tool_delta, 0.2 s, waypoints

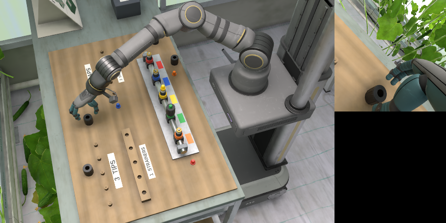R -278 1075 729, 1 100 0, -95 1 -31, 48, tips 13 9 105, 20 70 105, 5 70 105. Base. Camera 1135, 0 82 57, 100 0 0

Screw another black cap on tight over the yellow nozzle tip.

R500501502500500500501t500500500 B500500500
